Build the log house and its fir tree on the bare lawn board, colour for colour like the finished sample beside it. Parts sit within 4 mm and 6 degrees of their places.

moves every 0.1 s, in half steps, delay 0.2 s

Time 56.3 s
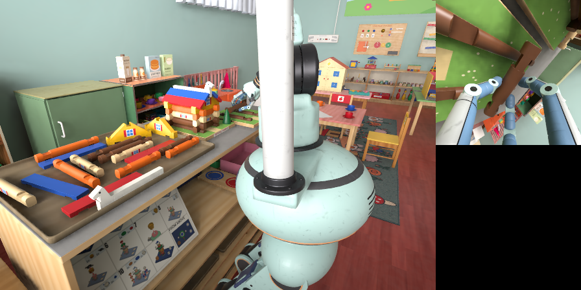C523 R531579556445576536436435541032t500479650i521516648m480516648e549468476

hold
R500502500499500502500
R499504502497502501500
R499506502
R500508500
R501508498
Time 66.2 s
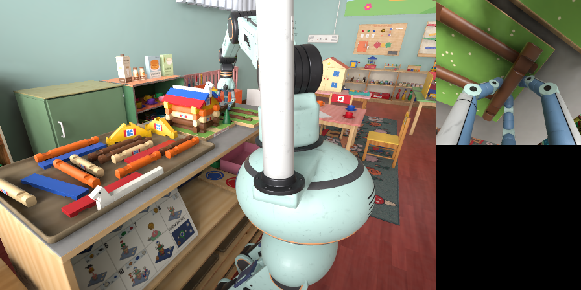C523 R515583567500600500416500555029t500481649i521513648m479513647e526492485

R499510502
R500510500
R500508500
R500508500
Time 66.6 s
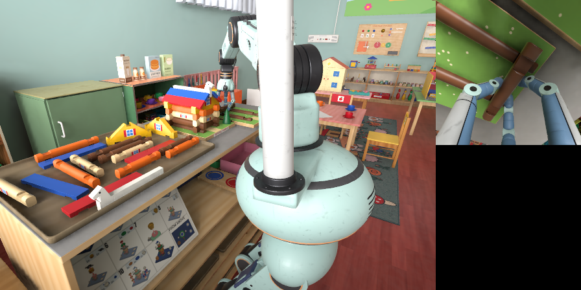C523 R515585567500600499416501555029t500481649i521513648m479513647e526496486

R500508500
R500506500
R500506500
hold
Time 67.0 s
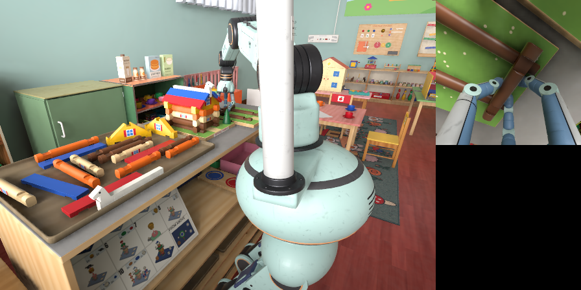C523 R515587568500600499416501555029t500481649i521513648m479513647e526497486

hold
Rt500509497i499499499m501499499
Rt500503499m500499500
Rt500499500i501500500m499500500
Rt500497500i503500500m497500500
Rt500495499i505501500m495501500
Rt500486497i511504499m489504499
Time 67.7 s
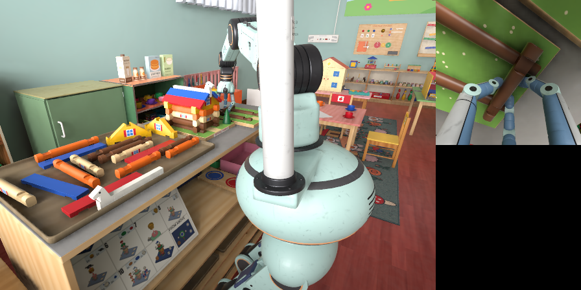C523 R515587568500600499416501555032t500479649i521515648m479515647e526497486

R500500500t500487497i509503499
Rt500494498i504501499m497501499
Rt500501500i497498500m503498500
R499498502
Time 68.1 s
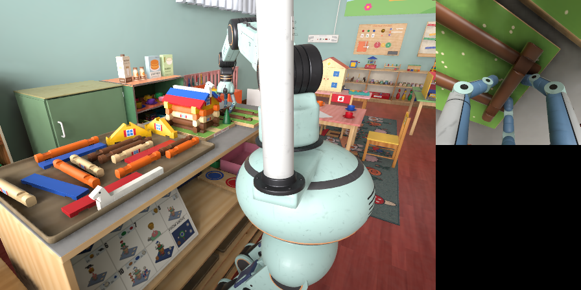C523 R515587567500600499416501555053t500467647i530517647m470518647e526497486

R496496503t500502500
R497484501m502499500
R498470499t500501500
R499446497
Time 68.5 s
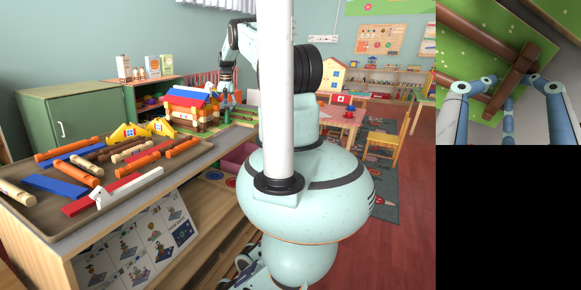C523 R514586568500600499416501555045t500470647i526515647m474515647e526497486

R497424494
R493410483
R489404469
R484408453
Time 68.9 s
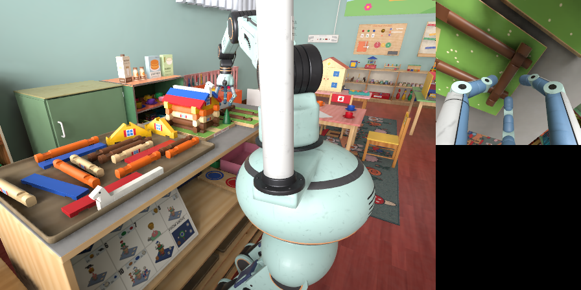C523 R514573567500600499416500555044t500470647i526515647m474515647e526486483

R478414440
R473424428
R470436420
R470446413
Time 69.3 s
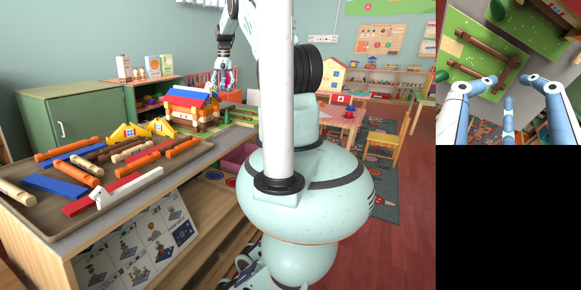C523 R509552554500600500416500555044t500470647i526515647m474515647e524466471

R467456409
R466462407
R465466404
R465468401
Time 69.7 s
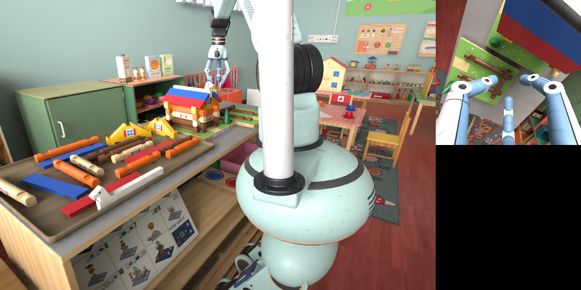C523 R502541534500600500416500555044t500470647i526515647m474515647e522449455

R465468404
R466468407
R464466406500498500500
R464466406
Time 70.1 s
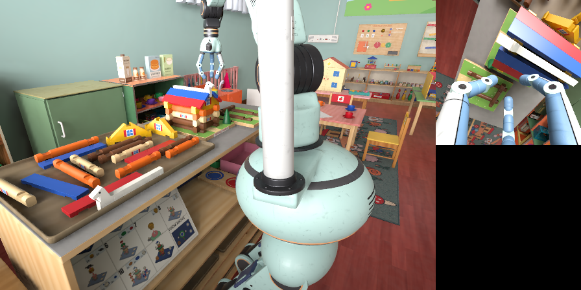C523 R494534513500600500416500555044t500470647i526515647m474515647e522438437

R464468406
R464468406
R464468406
R464474403
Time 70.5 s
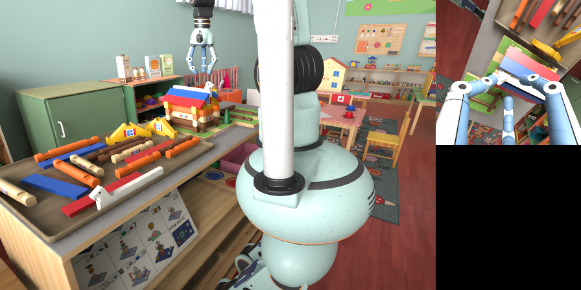C523 R488528494500600501416500554044t500470647i526515647m474515647e525430420

R464486403
R465510409
R467538414
R474564427
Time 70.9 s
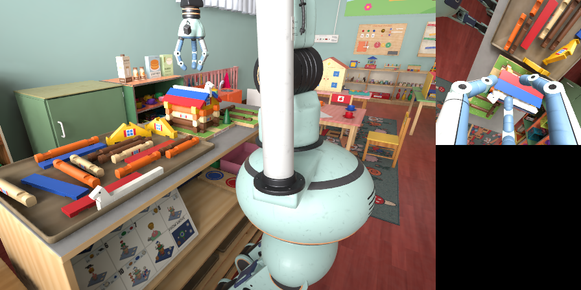C523 R479524470500600501416500554044t500470647i526515647m474515647e531427408

R478582443
R484596457
R489600469
R492600477
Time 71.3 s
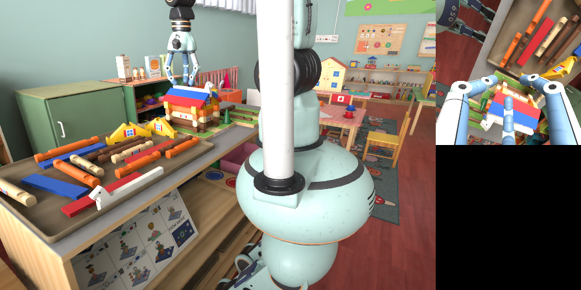C523 R475539458500600501416500554044t500470647i526515647m474515647e527428410

R493602483500500500500
R497602489
R498602495
R499588497
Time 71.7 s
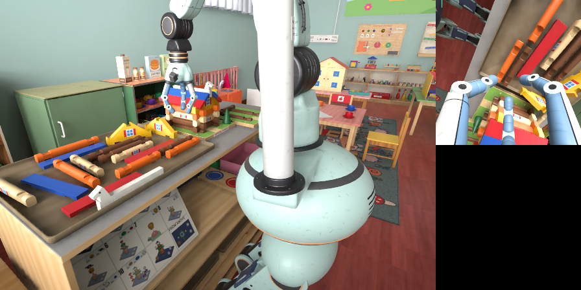C523 R473561453500600500416500554044t500470647i526515647m474515647e515433419

R499568497
R501546498
R501526498
R500514500
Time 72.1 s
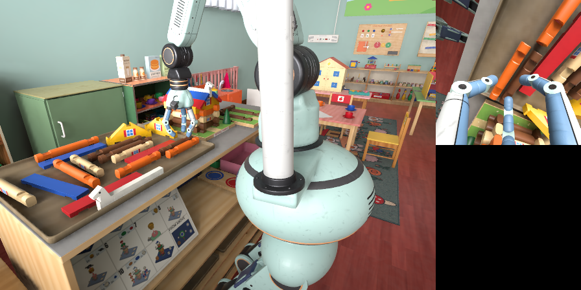C523 R473580452500600500416500554044t500470647i526515647m474515647e504440427

R500508500
hold
hold
hold
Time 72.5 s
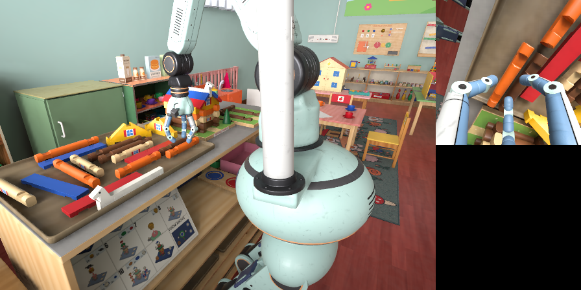C523 R473582452500600500416500554044t500470647i526515647m474515647e503442428

R501512503t500503499i497498499m503498499
R501522503t500509497i490494496m510494496
R501522503t500504499i496497499m504498499
R500520500t500508497i490494496m510494496
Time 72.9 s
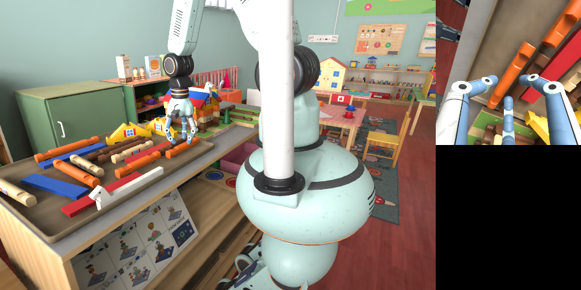C523 R473586453500600500416500554033t500475645i521512645m479512645e501443429

R500516500t500497502i504502502m496502502
R500512500
R500512500t500495502i507504503m493503503
R500512500m496502502
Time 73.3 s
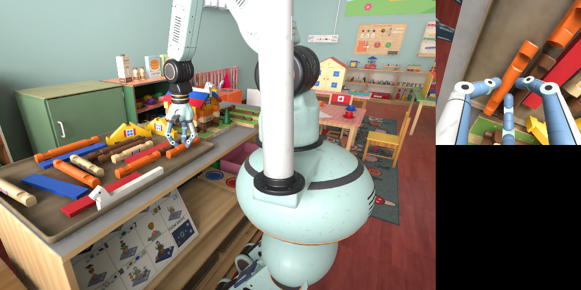C523 R473588453500600500416500554033t500475646i521512646m480512645e499445431

R500506500t500499500i501501501m499501501
hold
Ri499499500
hold
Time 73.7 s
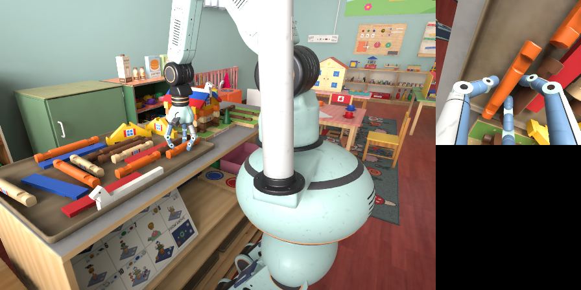C523 R473590453500600500416500554039t500473647i524514647m476514647e498446432

hold
Rt500511500i496498500m504497500
Rt500514500
hold
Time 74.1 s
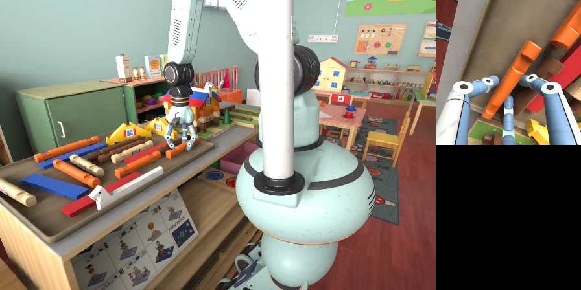C523 R473590453500600500416500554034t500477647i522513647m478513647e498446432

Rt500514498i496497499m504497499
R500502500t500519495i495494497m505494497
Rt500523492i493490496m507491496
Rt500525488i492486494m508487494
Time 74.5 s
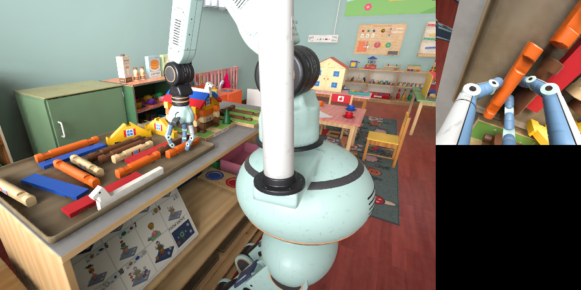C523 R473590452500600500416500554030t500483649i521516648m479516648e498446432

Rt500526485i491482493m509483493
Rt500524484i490478491m510479491
hold
hold
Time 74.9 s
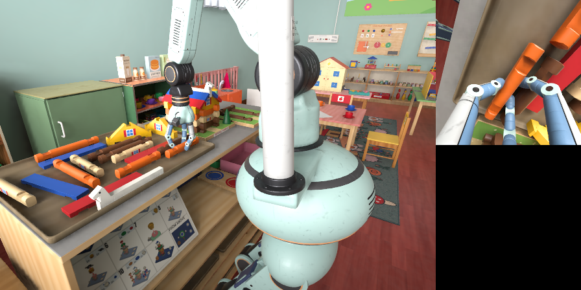C523 R473590452500600500416500554029t500484649i521516647m479516647e498446432

hold
R500490500
R503478499
R511464492499500497500
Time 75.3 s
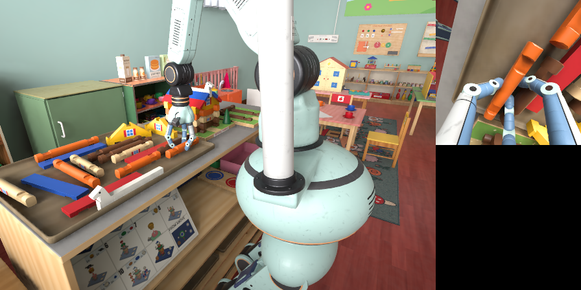C523 R473589453500600500416500554029t500482648i521514647m480514646e498446432

R521460486498500495500
R527484483498500492500
R530516482498500492500
R518532487
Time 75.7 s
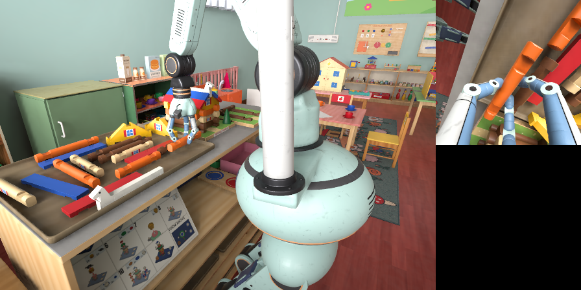C523 R478584449504600499416504554029t500482648i521514647m480514646e503441428

R507532495
R503524499498500499500
R500516500
hold
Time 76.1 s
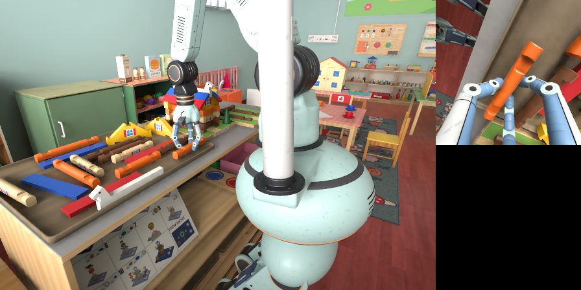C523 R480589448505600498416506554029t500482648i521514647m480514646e499445431

R500504500
hold
R500502500
Rt500504499i499498501m501498501
Rt500501499i500499500m500499500
R499502502t500499500i501500500m499500500
Rt500498499i503501499m497501499
Rt500496500i505502500m495502500
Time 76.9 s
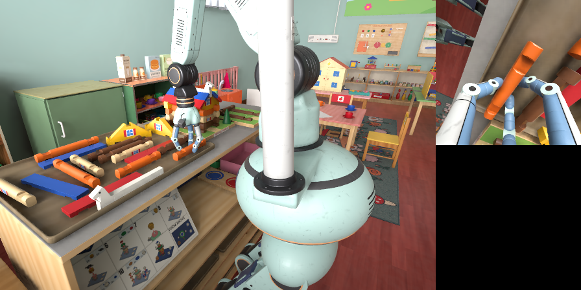C523 R479590448506600498416506554032t500479649i521515647m479515646e498445431

Rt500487498i510504500m490504500
Ri508503500m491503500
Rt500494499i503500500m497500500
Ri497497500m503497500
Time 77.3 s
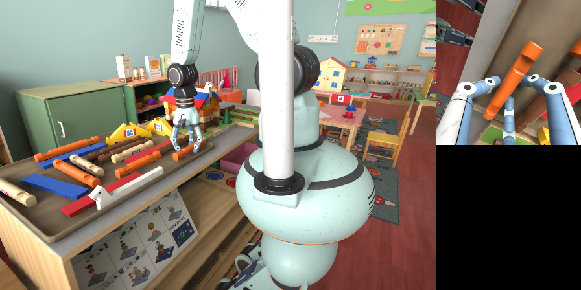C523 R479591449506600498416506554049t500469647i528518646m472518646e498446432

R497500501t500503500
hold
R496500503
R495496504
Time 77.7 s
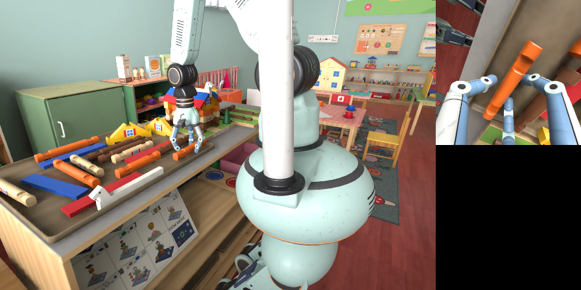C523 R479591449506600498416506554044t500470647i526515646m474515646e498446432

R496488503
R497476501
R491462504502500501500
R480452512501500503500
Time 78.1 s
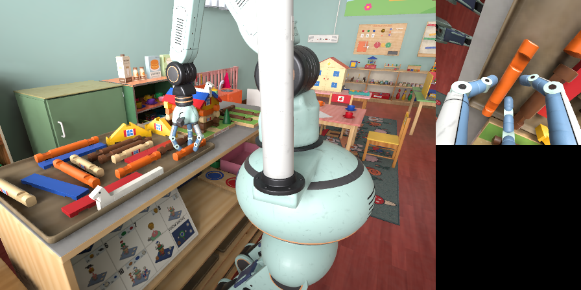C523 R478587449505600498416506554043t500470647i525515646m475515646e500444430

R461456527502500505500
R446468537502500508500
R452492533502500505500
R468514521501500503500
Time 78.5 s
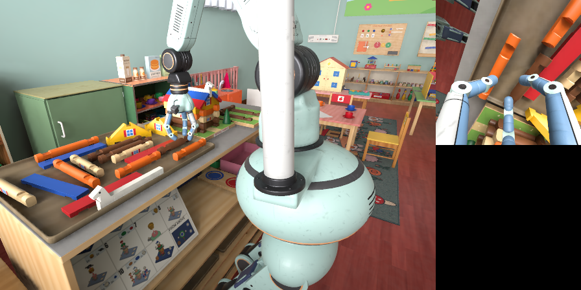C523 R470578454501600500416501554043t500470647i525515646m475515646e504441427

R483520511
R495518504
R500512500
R500506500
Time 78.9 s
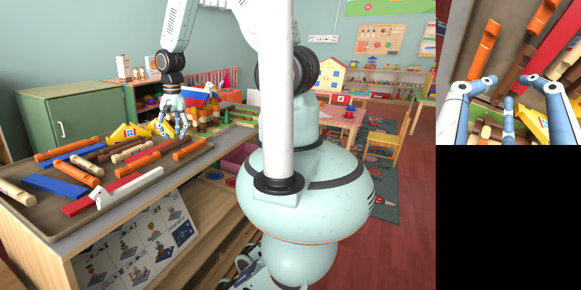C523 R466582458500600500416501554043t500470647i525515646m475515646e500444430

R500504500
hold
hold
hold
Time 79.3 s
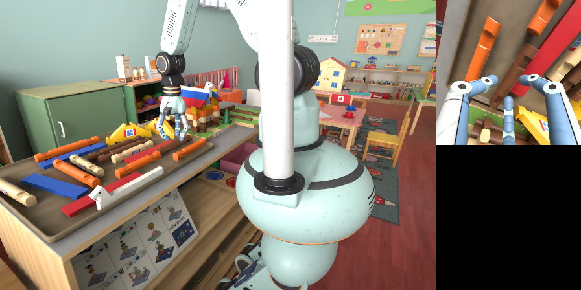C523 R466583458500600500416500554043t500470647i525515646m475515646e499444431

R500490500
R500476500
R500462500
R500448500
R500430500
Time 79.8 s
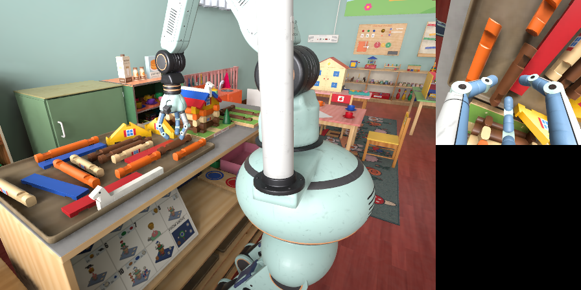C523 R466579458500600500416500554043t500470647i525515646m475515646e502442428

R500414500
R500408500
R500404500
R500406500
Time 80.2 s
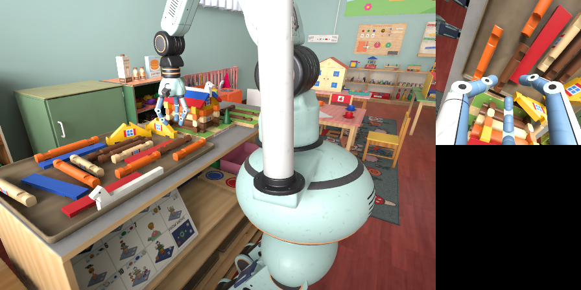C523 R466563458500600500416500554043t500470647i525515646m475515646e513434420

R500408500
R497412501
R497422501
R500444500
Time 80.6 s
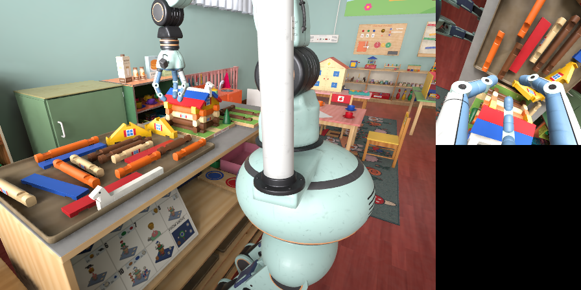C523 R466542458500600500416500554043t500470647i525515646m475515646e523429412

R500466500
R499484502
hold
R500500500499500502500
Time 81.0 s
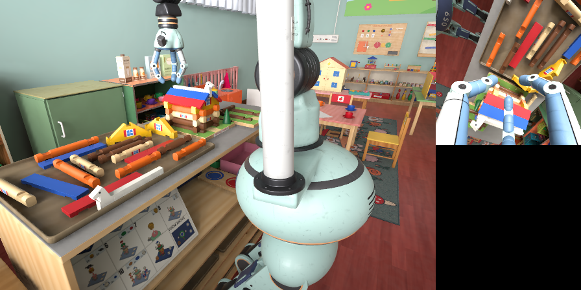C523 R466530458500600500416500554043t500470647i525515646m475515646e527428410

hold
R500500500500500500500
hold
B500504500
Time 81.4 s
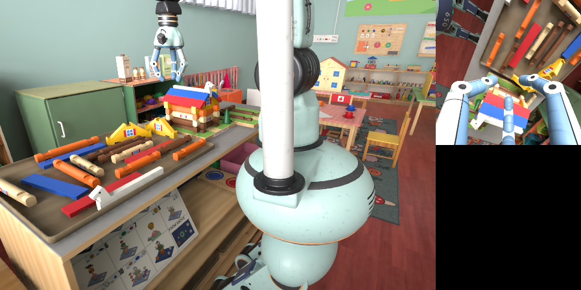C523 R466530458500600500416500554043t500470647i525515646m475515646e527428410

B500510499
B500516498
B500522498
B500527497
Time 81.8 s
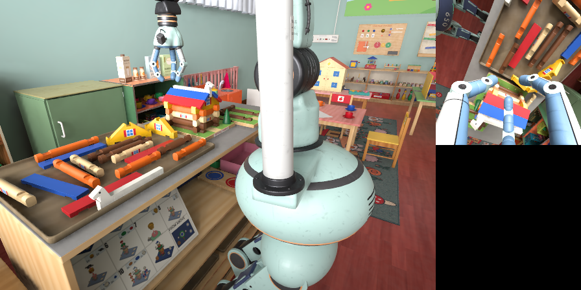C523 R464530455500600500416500554043t500470647i525515646m475515646e525428407

B501531497
B501533497
B500534497
B500533496
